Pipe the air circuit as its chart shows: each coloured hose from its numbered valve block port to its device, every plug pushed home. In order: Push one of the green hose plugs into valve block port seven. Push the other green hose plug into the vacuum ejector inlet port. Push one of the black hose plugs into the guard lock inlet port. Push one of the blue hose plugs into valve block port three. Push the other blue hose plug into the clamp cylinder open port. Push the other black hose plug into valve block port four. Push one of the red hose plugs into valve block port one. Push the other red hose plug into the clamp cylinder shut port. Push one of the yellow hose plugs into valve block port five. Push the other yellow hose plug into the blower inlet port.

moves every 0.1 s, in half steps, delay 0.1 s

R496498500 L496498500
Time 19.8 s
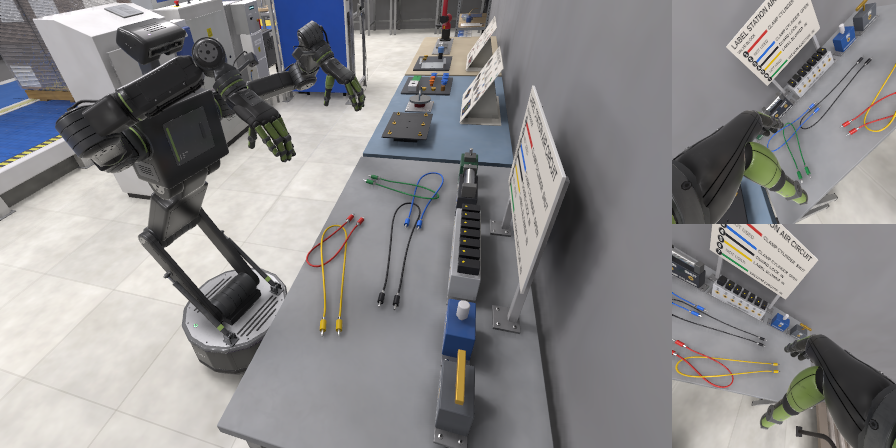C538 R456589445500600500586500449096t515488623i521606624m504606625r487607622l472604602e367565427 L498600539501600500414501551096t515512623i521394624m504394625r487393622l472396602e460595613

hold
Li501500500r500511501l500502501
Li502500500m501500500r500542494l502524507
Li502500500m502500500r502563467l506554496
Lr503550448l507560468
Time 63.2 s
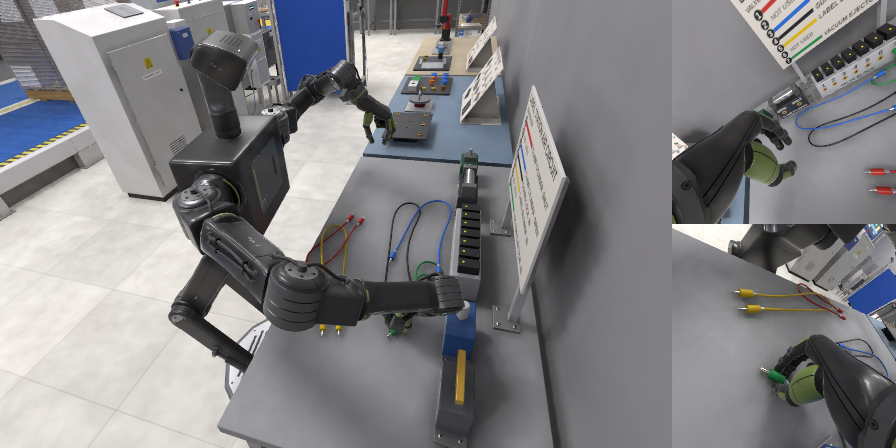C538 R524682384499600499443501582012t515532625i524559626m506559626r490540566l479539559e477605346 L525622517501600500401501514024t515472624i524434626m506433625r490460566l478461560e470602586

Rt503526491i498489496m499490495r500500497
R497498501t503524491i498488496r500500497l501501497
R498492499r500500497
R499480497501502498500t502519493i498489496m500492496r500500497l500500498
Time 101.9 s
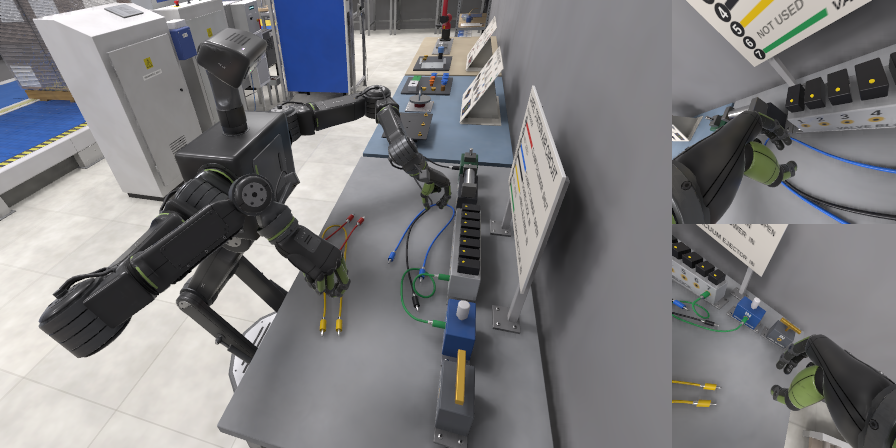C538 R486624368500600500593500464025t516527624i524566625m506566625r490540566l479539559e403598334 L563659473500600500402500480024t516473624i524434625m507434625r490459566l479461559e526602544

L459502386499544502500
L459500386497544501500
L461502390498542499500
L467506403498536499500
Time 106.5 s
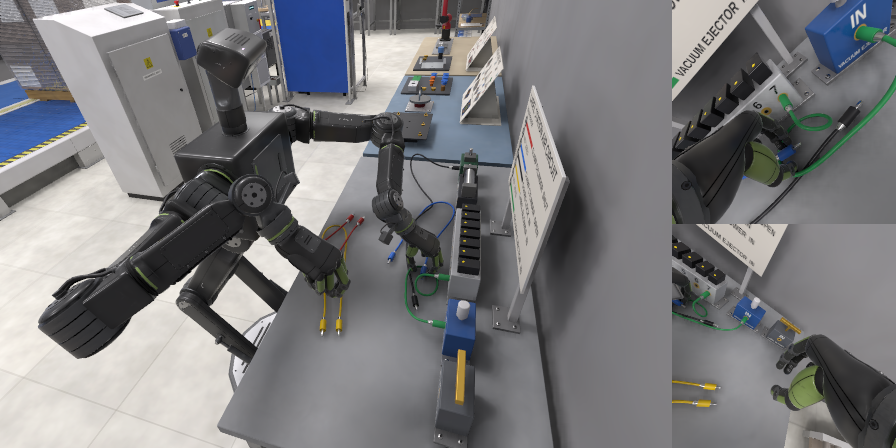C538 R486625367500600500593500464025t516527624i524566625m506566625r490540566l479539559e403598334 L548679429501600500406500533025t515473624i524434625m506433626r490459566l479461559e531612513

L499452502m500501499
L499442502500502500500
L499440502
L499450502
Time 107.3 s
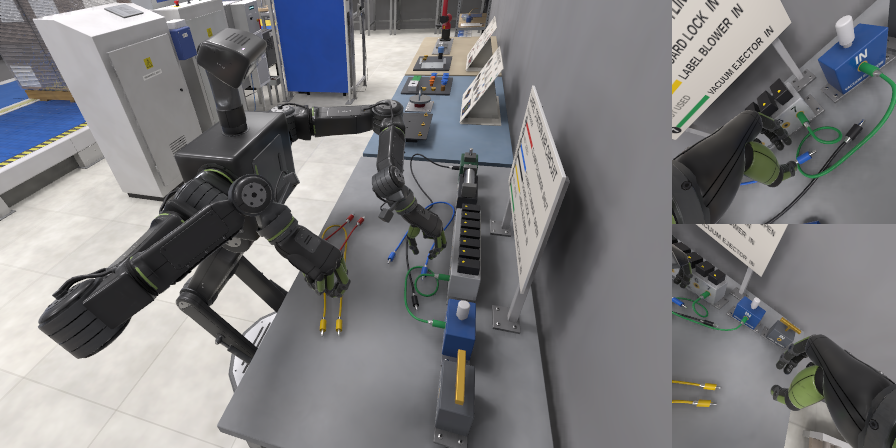C538 R486625367500600500593500464025t516527624i524566625m506566625r490540566l479539559e403598334 L548664429501600500406500534024t515473624i524434625m506434625r490459566l479461559e531604514

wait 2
L501508503
L504518505
L507534507500498500500
L509546508498496499500
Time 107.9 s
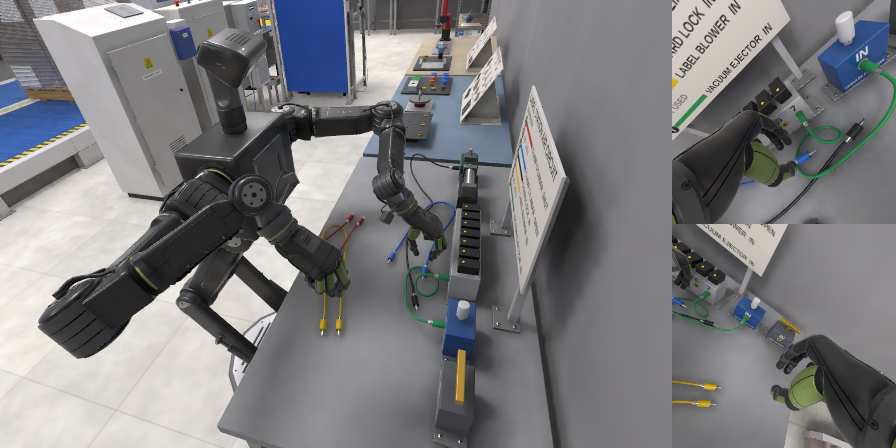C538 R486624367500600500593500464025t516527624i524566625m506566625r490540566l479539559e403598334 L548666430501600501406500534024t515473624i524434625m506434625r490459566l479461559e531605514

L507550507
L505548508500498500500
L501538506
L499528502
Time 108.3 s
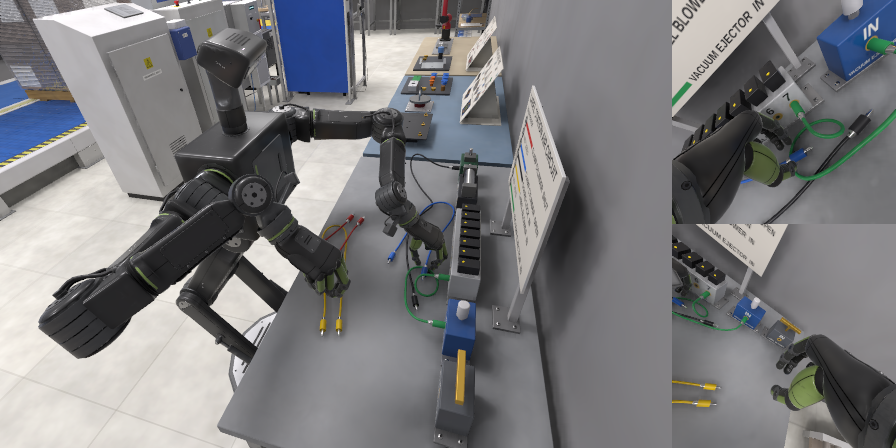C538 R486624367500600500593500464025t516527624i524566625m506566625r490540566l479539559e403598334 L550677431501600500405500532024t515473624i524434625m506434625r490459566l479461559e531611514

L499518502
L499508502
hold
Lm501499501
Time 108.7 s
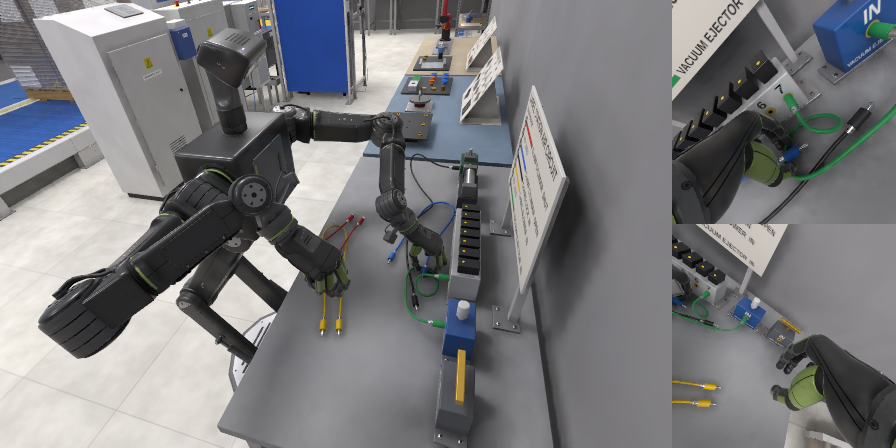C538 R486624367500600500593500464025t516527624i524566625m506566625r490540566l479539559e403598334 L551681431501600500405501532024t515473624i524434625m506434624r490459566l479461559e531613513

hold
hold
Li500499501m501498502
hold
hold
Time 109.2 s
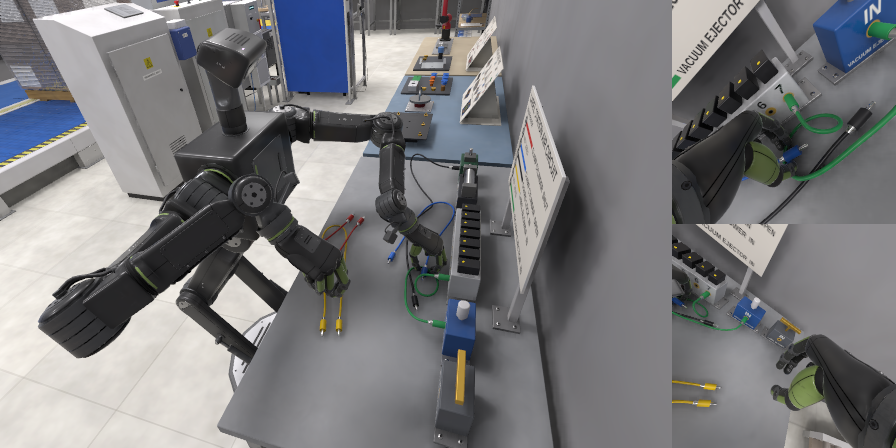C538 R486624368500600500593500464025t516527624i524566625m506566625r490540566l479539559e403598334 L551681431501600500405501532023t515473624i524435626m507435625r490459566l479461559e531613513

Li500498500
hold
Lm500497501
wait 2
Lm500497502
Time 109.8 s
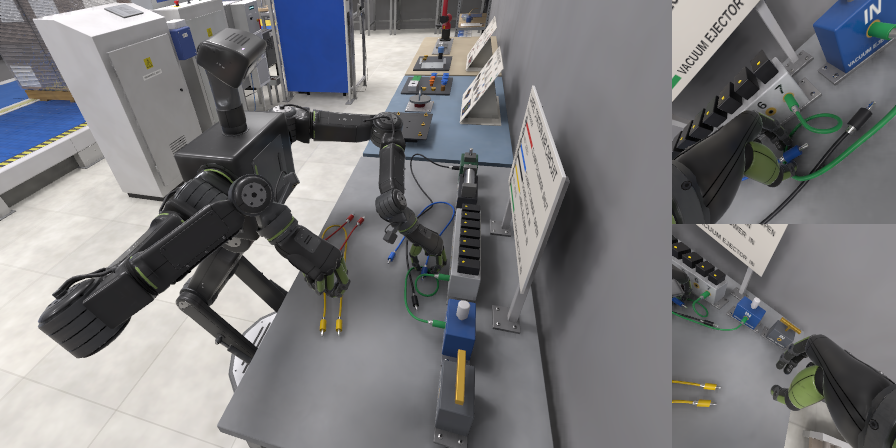C538 R486624367500600500593500464025t516527624i524566625m506566625r490540566l479539559e403598334 L551681431501600500405501532024t515473624i524434625m506434625r490459566l479461559e531613513

Li500498500
Lm500496502
hold
Li500498501
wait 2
L495502504t500495500i500505500m500503501
L493502503499502502500m500504500
L493502503i500506500m500505500
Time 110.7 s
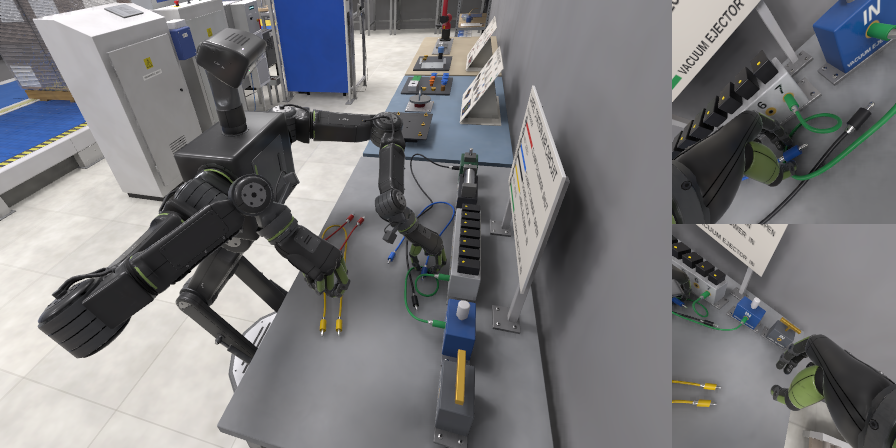C538 R486624367500600500593500464025t516527624i524566625m506566625r490540566l479539559e403598334 L550680431501600500405501532021t516471624i524436626m506434626r490459566l479461559e531613513

Lt499496500i500506500m501500500
Lt499501500i500506500m500499500
Lt499500500i500502500m500501500
Lt501490498i499505498m500506499r500500499
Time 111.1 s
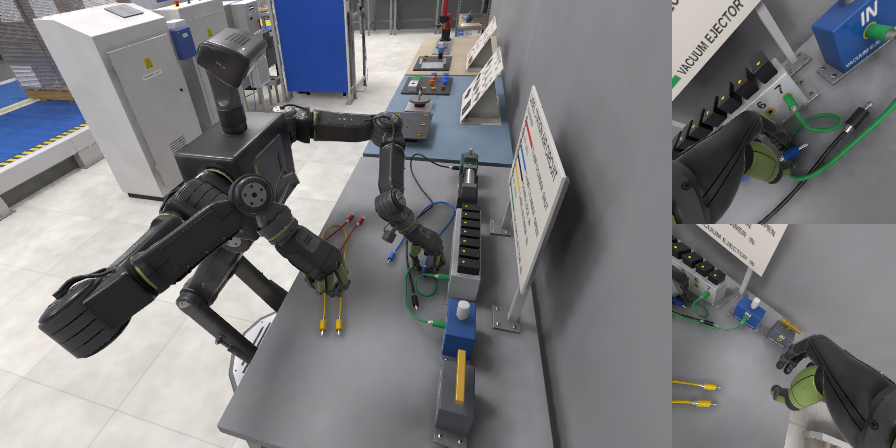C538 R486624368500600500593500464025t516527624i524566625m506566625r490540566l479539559e403598334 L550681431501600500406501533016t515470625i524442626m506435625r490459566l479461559e531613514

Lt502481494i498509496m500510497r500500497l500500498
Lt502476491i498512495m499513495l501500497
L497500505r500500497
L497494505r500500497l501499497
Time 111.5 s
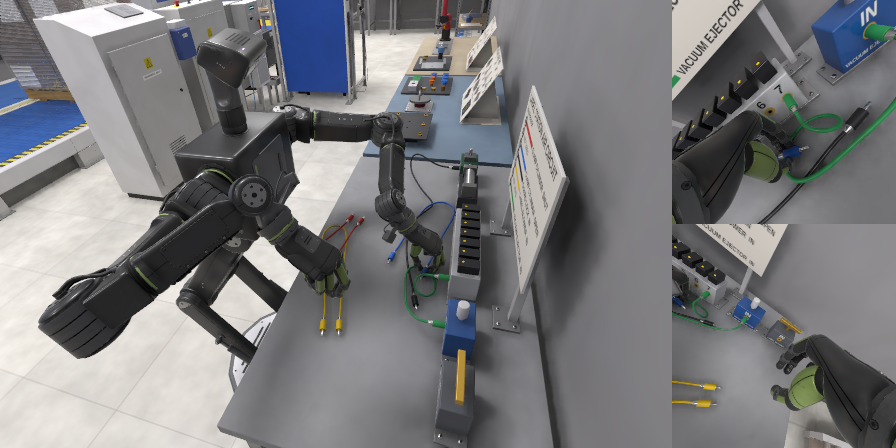C538 R486625367500600500593500464025t516527624i524566625m506566625r490540566l479539559e403598334 L550681430501600500406501533009t514464623i524441626m506439625r490459563l479461557e531613514

L500484504
L503460502r500500497l500500498
L503438502500498500500i497513495m500510496l500500498
L498428506500492500500r499499497l500500498
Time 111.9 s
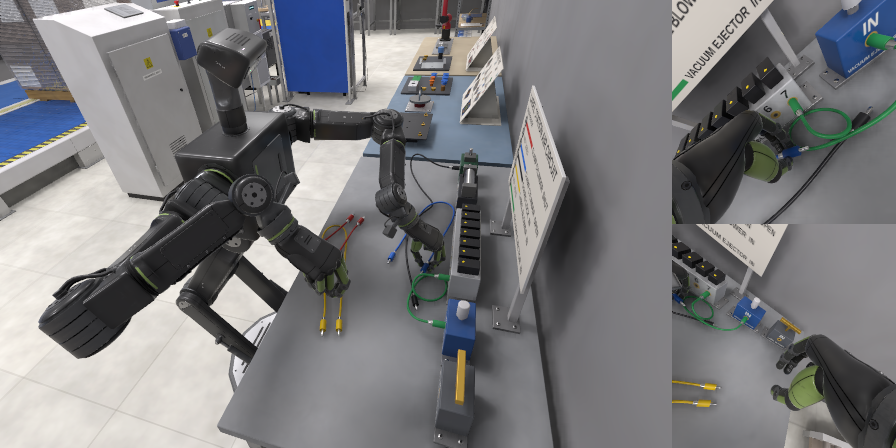C538 R486624368500600500593500464025t516527624i524566625m506566625r490540566l479539559e403598334 L550673431501600500405501532009t513464623i524441626m505440624r491460559l479461554e531609515

L494430513500484500500
L490448522500470500500
L487470532500458500500t504480492r500499498l500499499
L483488537502450501500
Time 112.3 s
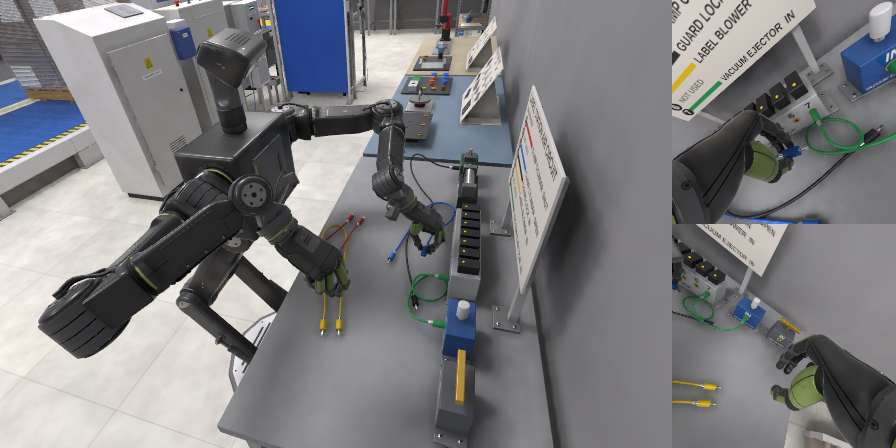C538 R486624367500600500593500464025t516527624i524566625m506566625r490540566l479539559e403598334 L549663434501600499401501516009t513464623i524441626m506440625r490459557l479460552e531604515

L484496540502446501500
L483500541501442498500r500499499l500499499
Re500500500 L481502540501442498500e500494478
L481502540502444501500e497470475
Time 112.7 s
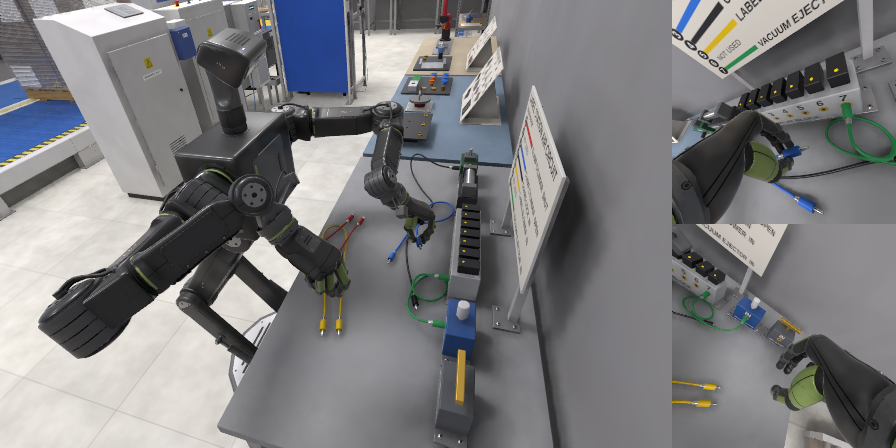C538 R486625367500600500593500464025t516527624i524566625m506566625r490540566l479539559e403598334 L546662442501600499403501475009t513464623i524441626m506440625r490458556l478459551e531604512

L483500541502442501500e496454476
L483498541500442500500e493448477
L483500541500444500500e491446480
L483500541502444501500e490450479
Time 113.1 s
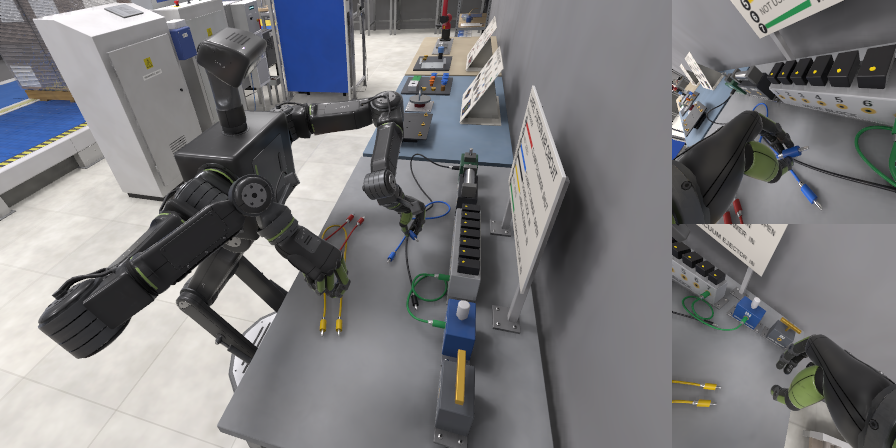C538 R486625367500600500593500464025t516527624i524566625m506566625r490540566l479539559e403598334 L542663451501600499423500436009t513464623i524441626m506440625r490457556l478459551e531595508

L483498541502444501500e493466486
L484498540502444501500e496482495
L485498535500450500500e496484495
L488500526500464500500e497488498
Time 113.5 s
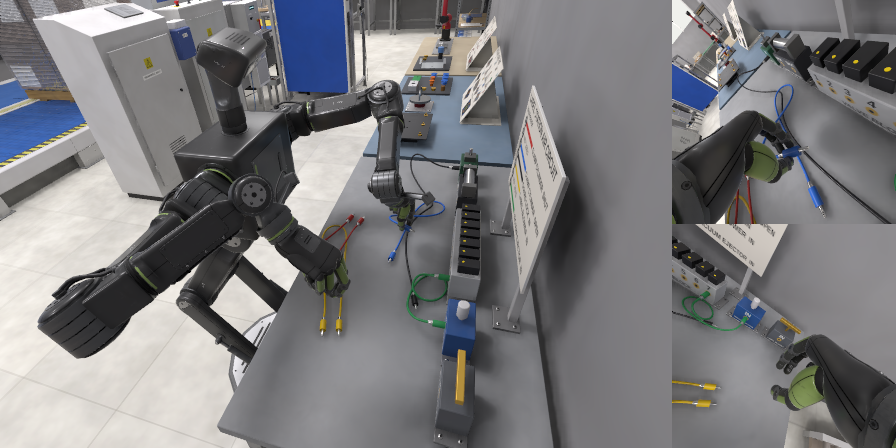C538 R486624367500600500593500464025t516527624i524566625m506566625r490540566l479539559e403597334 L538663459500600500455500410009t513464623i524442626m506440625r490457556l478459551e529588506

L491498518500476500500e499496502
hold
hold
hold
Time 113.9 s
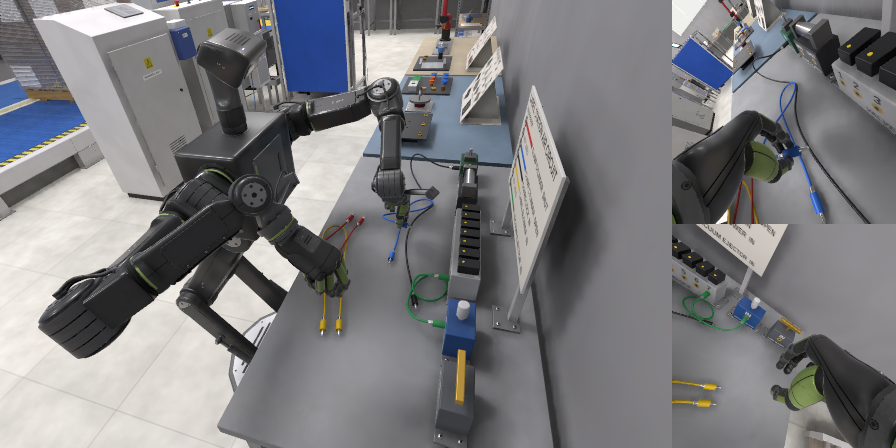C538 R486624367500600500593500464025t516527624i524566625m506566625r490540566l479539559e403598334 L537663462501600500469500405009t513464623i524441626m506440625r490457556l478459551e529586506

hold
hold
hold
hold
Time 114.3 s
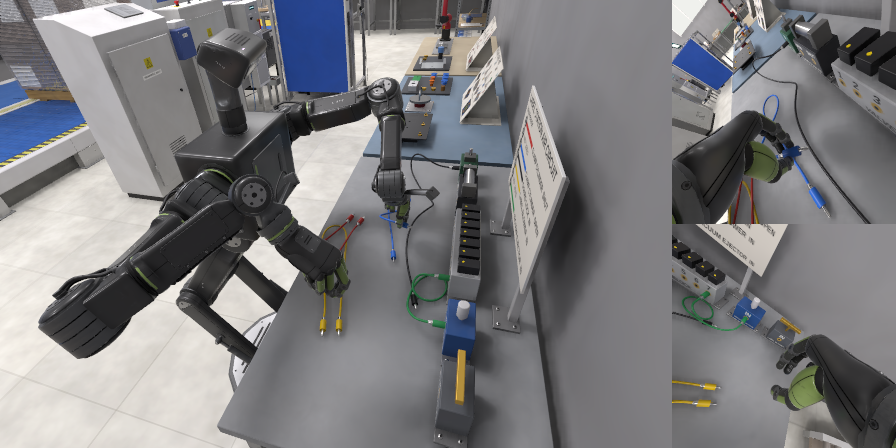C538 R486624367500600500593500464025t516527624i524566625m506566625r490540566l479539559e403598334 L537663462501600500469500405009t513464623i524441626m506440625r490457556l478459551e529586506

hold
L500498504500498500500
L507502500
L522508495
L544516488
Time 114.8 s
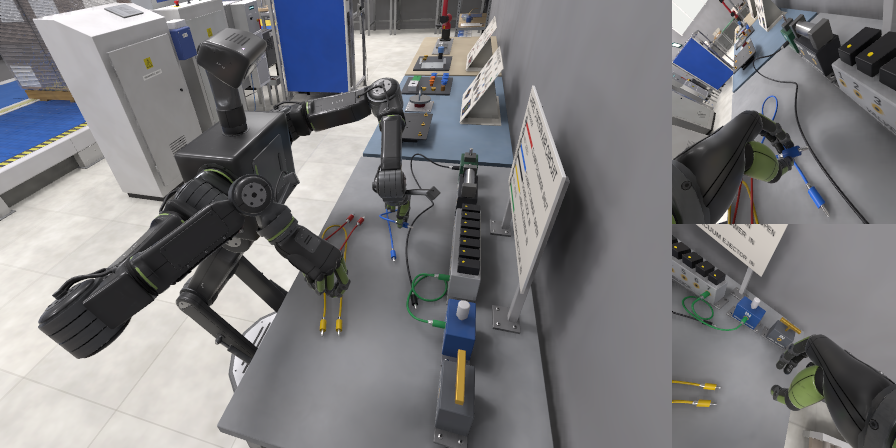C538 R486624368500600500593500464025t516527624i524566625m506566625r490540566l479539559e403598334 L538664462500600500470500405009t513464623i524441626m506440625r490457556l478459551e529587506

L570524480
L579528477
L573522478
L557514485
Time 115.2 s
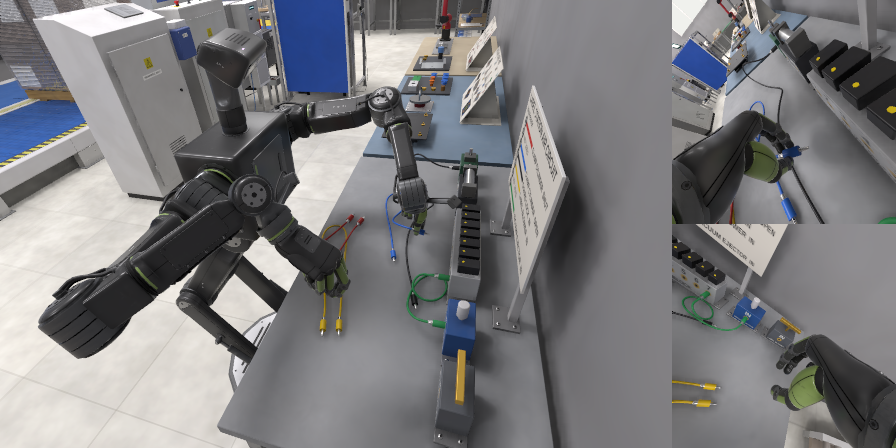C538 R486624367500600500593500464025t516527624i524566625m506566625r490540566l479539559e403598334 L551668458500600501470500405009t513464623i524441626m506440625r490457556l478459551e529592501

L537506490
L518500497
L506498502
hold
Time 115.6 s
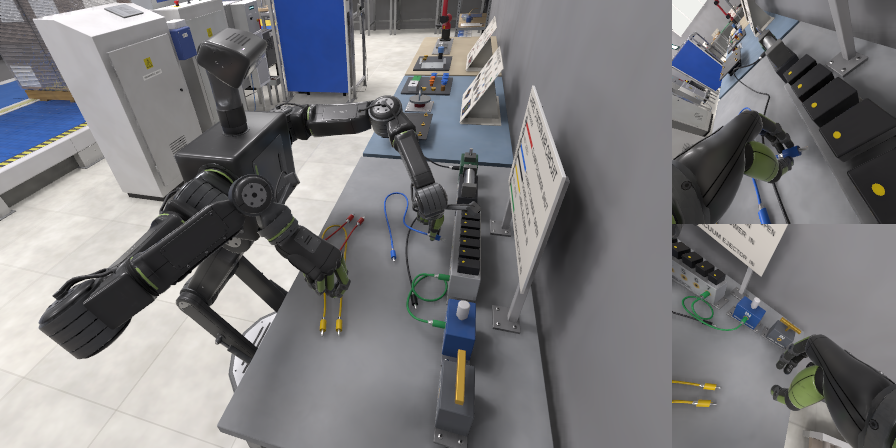C538 R486625367500600500593500464025t516527624i524566625m506566625r490540566l479539559e403598334 L560671455500600501470501405009t513464623i524441626m506440625r490457556l478459551e529595497

L499498502
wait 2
L502496501499484502500
L504496498501468503500
L504496498502462504500
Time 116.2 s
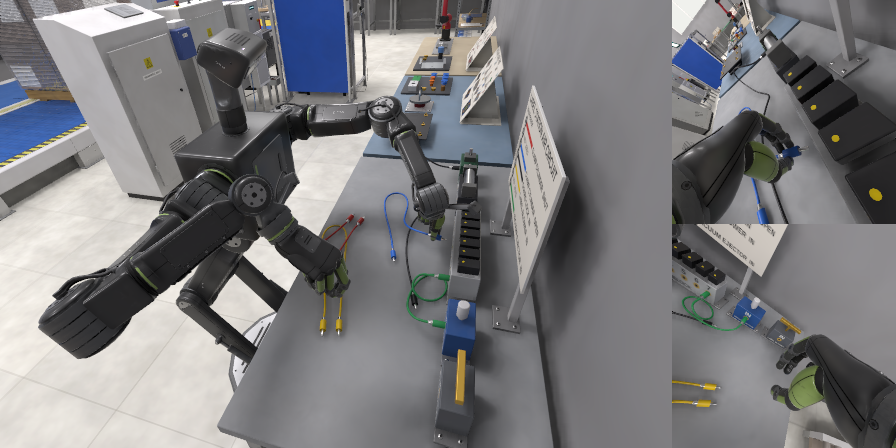C538 R486624367500600500593500464025t516527624i524566625m506566625r490540566l479539559e403598334 L561671455500600500474500403009t513464623i524441626m506440625r490457556l478459551e528596496

L504496498500466504500
L507496500499478502500
L510498499
L508498498
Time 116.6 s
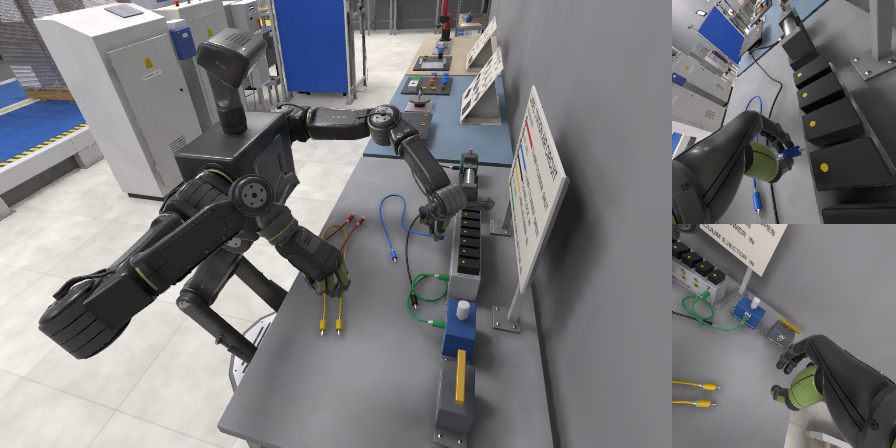C538 R486625367500600500593500464025t516527624i524566625m506566625r490540566l479539559e403598334 L563670454498600500498500400009t513464623i524442626m506440625r490457556l478459551e527600490

L508498498
L509498501
L507498500
L507498500
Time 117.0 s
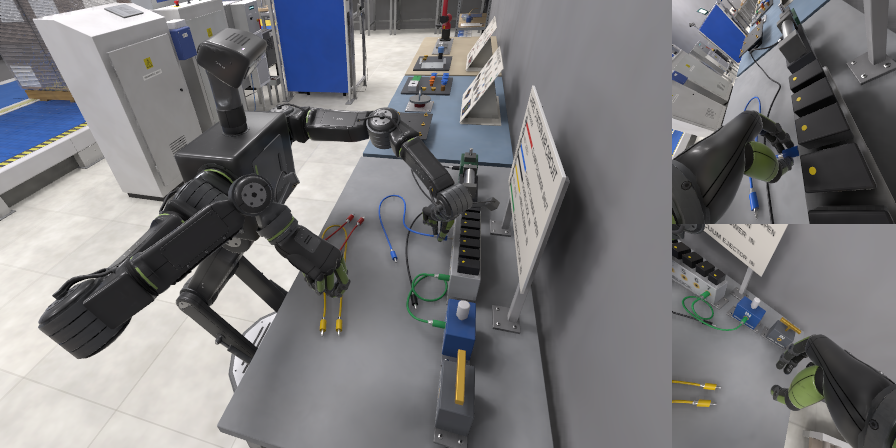C538 R486624367500600500593500464025t516527624i524566625m506566625r490540566l479539559e403598334 L565670453498600500498500400009t513464623i524442626m506440625r490457556l478459551e526601488

L507498500
L507498500
hold
L504498500
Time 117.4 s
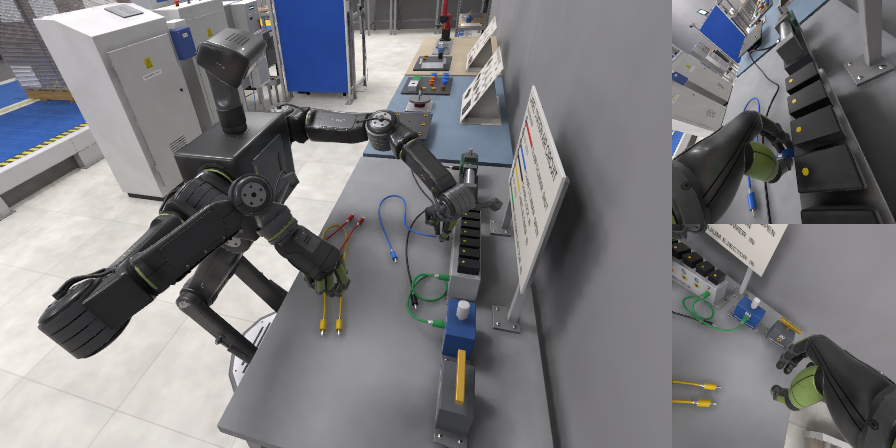C538 R486624368500600500593500464025t516527624i524566625m506566625r490540566l479539559e403598334 L566670453497600500498500400009t513464623i524442626m505440625r490457556l478459551e526602487

hold
hold
L508498498499500497500t505475490i497516494m500512494
L513496494497500493500t508463480i495523490m500519490r500500501l500500501e500512496
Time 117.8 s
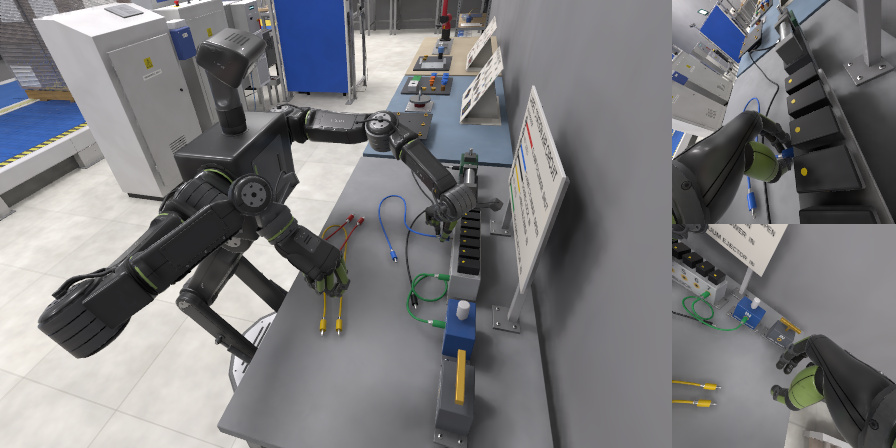C538 R486624368500600500593500464025t516527624i524566625m506566625r490540566l479539559e403598334 L566670452497600500498500400008t512464623i524442626m505440625r490457556l478459551e526602486

L516496494493500493500t509460477i495524489m499521489e502510504
L516496494487500494500i494525488m497522488r500499500e505498510
L520496491484502495500t508461477m494522489l501500500
L521496490482502498500m496522488
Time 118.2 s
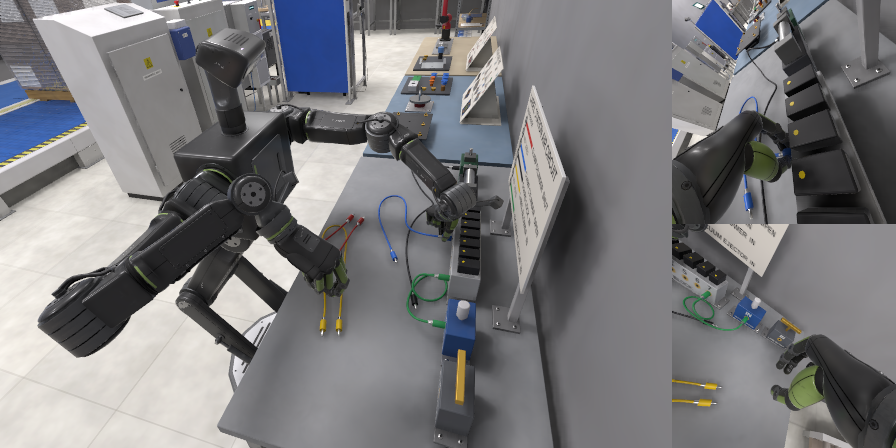C538 R486624368500600500593500464025t516527624i524566625m506566625r490540566l479539559e403598334 L568670452500600495499496400007t512462623i523441626m508438625r490457556l478459552e527603489

L519496489484502499500t509462477
L516496486
L514496483507502493500
Re501500498 L514496478519502489500e477524443
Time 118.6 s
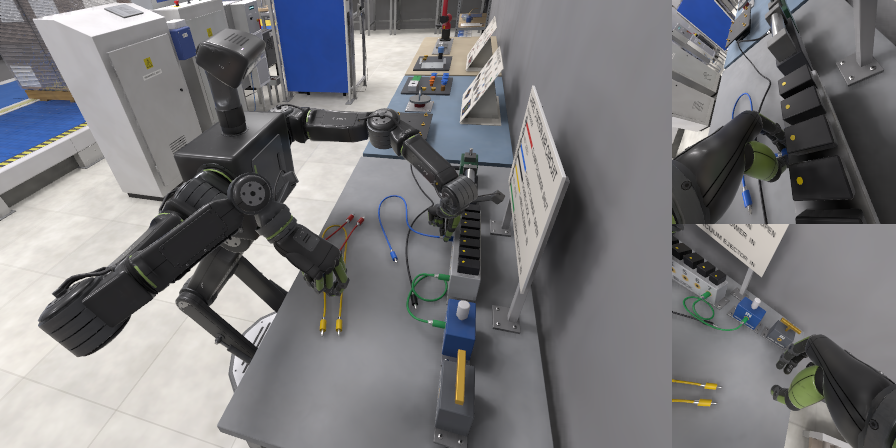C538 R486624368500600500593500464025t516527624i524566625m506566625r490540566l479539559e403598334 L569670452499599489499489401007t512461622i523440626m508437626r490457556l478458551e527603491

L515496481525502487500e473534438
L516496486522502488500e474528448
L516498494507502493500e494510487
Re497498501 L516496501489504498500e511496524
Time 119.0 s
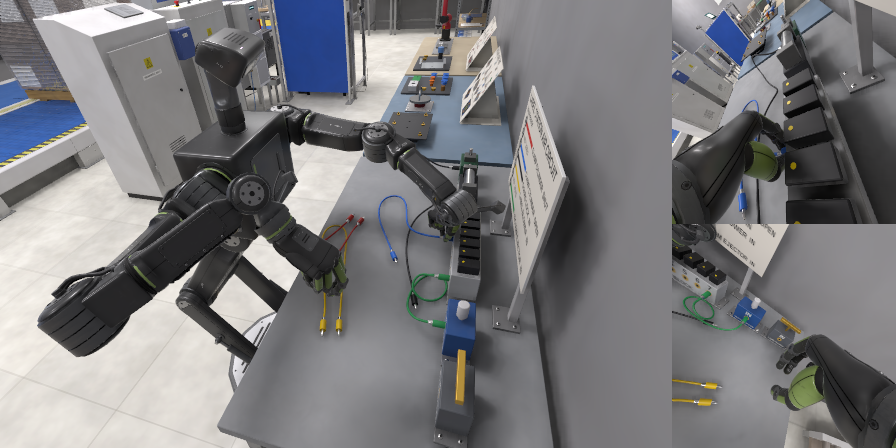C538 R485624368500600500593500464025t516527624i524566625m506566625r490540566l479539559e403598334 L569670451504600507499507400007t511458621i523438627m507436626r490457556l478458551e523609480

L518494502
hold
hold
L517496496
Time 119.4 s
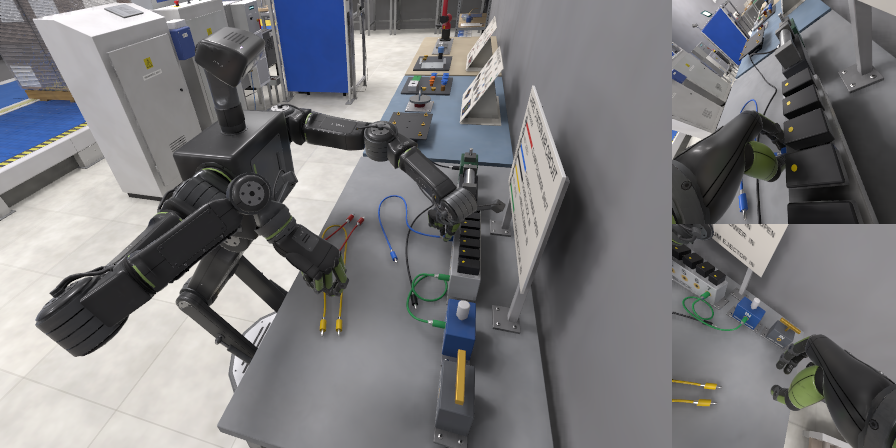C538 R486624368500600500593500464025t516527624i524566625m506566625r490540566l479539559e402597334 L569670451503600503498503400006t511458621i523438627m507436626r490457556l478458551e525608484

L515496498497502498500t507473486i497522491m498520491
L508496503493502500500t502490497i499508498m499507498
L498496506492502502500t500501500i499499500m500499500
L496496507495502504500t500502500i499496500m501497500
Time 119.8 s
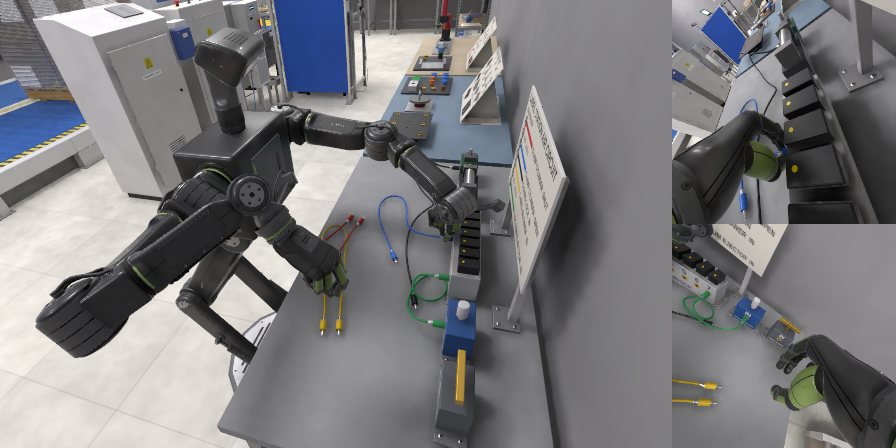C538 R486624367500600500593500464025t516527624i524566625m506566625r490540566l479539559e403597334 L569670451503600500498500400008t511460622i524438627m507436626r490457556l478458551e526607487

L495496508t500503499i499495499m501495499
L493490507499504502500t502509501i500494499m500494499r500502503l500501501
L491480506500508500500t504511501i500497499m499498499r500501503l500502505
L486466507500518500500t503509502i501500500m499502500r500502506l500501504
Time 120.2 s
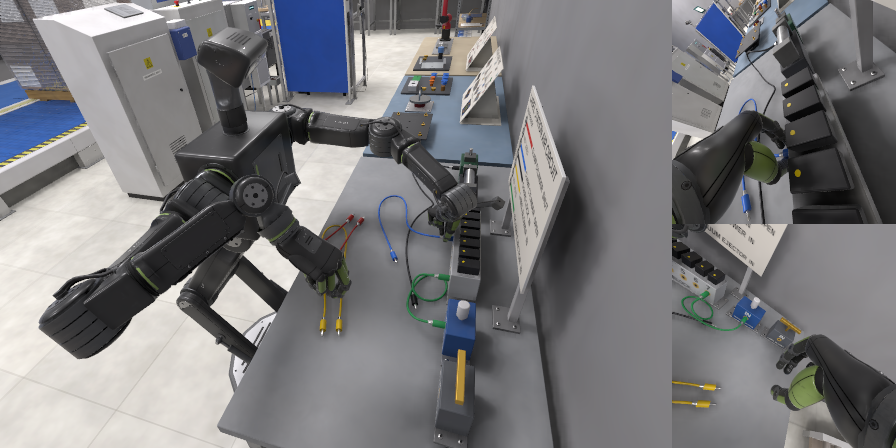C538 R487625367500600500593500464025t516527624i524566625m506566625r490540566l479539559e403597334 L568670452501600499497499400018t511465622i523433626m508431626r490457557l478459552e527607489

L475456510500526500500t502503501m499504500r500501504e510448533
L458456514500536500500i500501500l500500502e508428539
L443460515502546501500r500500502e505432548
L437474509502552501500i500501499l500500502e503454540
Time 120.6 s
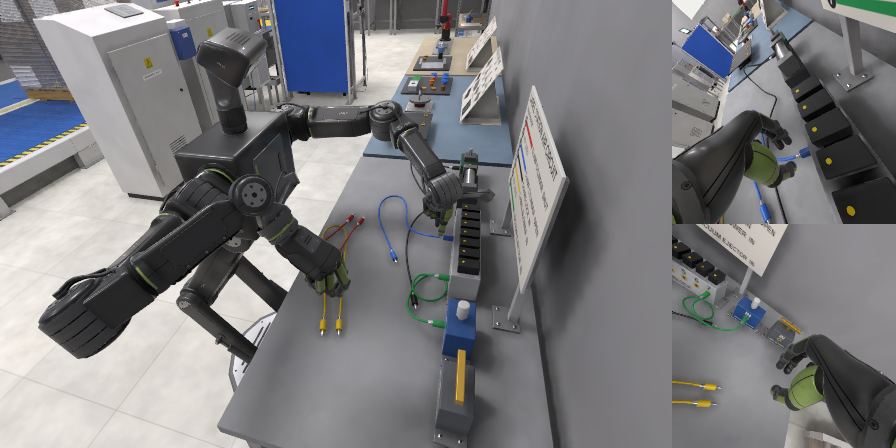C538 R486625368500600500593500464025t516527624i524566625m506566625r490540566l479539559e403598334 L563662453501600499478500403025t515473624i524433626m506433625r490459562l478460556e529596497

L441488500499554502500r500500502
L445498493499558502500r500500502l501500502
L447502490500560500500e492460512
L444504490502560501500r500501501e491460506
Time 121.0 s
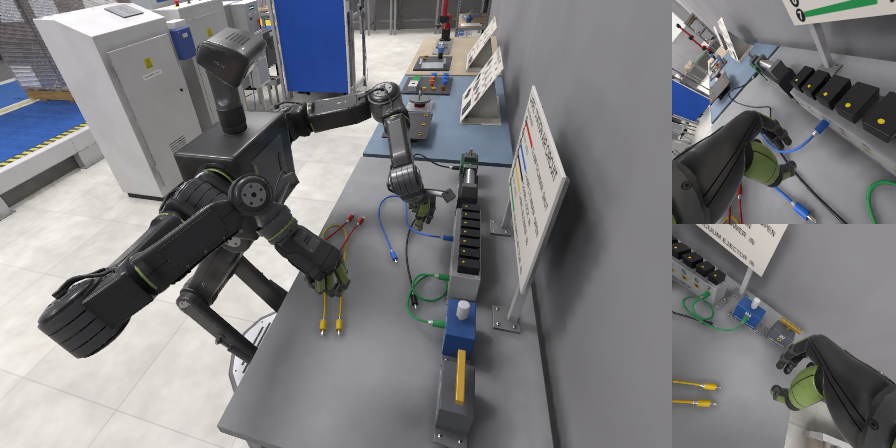C538 R486624368500600500593500464025t516527624i524566625m506566625r490540566l479539559e403598334 L550659453501600499440500420024t515472624i524434625m506434625r490459565l478460558e529588506

L443502492502560501500r500501501l500501501e495476511
L446504492500558500500e498484515
L448506493499556502500e499492516
L454510494499550502500e504510517
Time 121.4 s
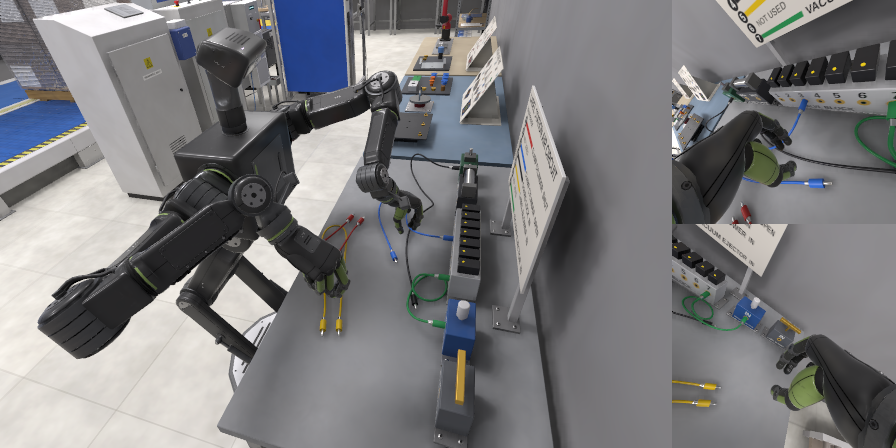C538 R486624367500600500593500464025t516527624i524566625m506566625r490540566l479539559e403598334 L538660451501600500411501455024t515472624i524434625m506434625r490460566l479461560e528581508

L463512495500540500500e506514513
L478514498500524500500
L489512498500512500500
hold
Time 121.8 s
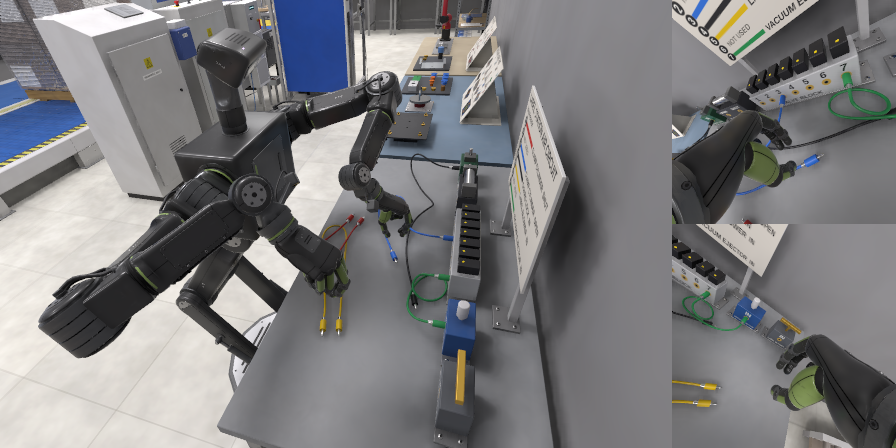C538 R486624368500600500593500464025t516527624i524566625m506566625r490540566l479539559e403598334 L530663449501600500401501483024t515472624i524434625m506434625r490460566l479461560e528583510

L498500503
hold
hold
hold
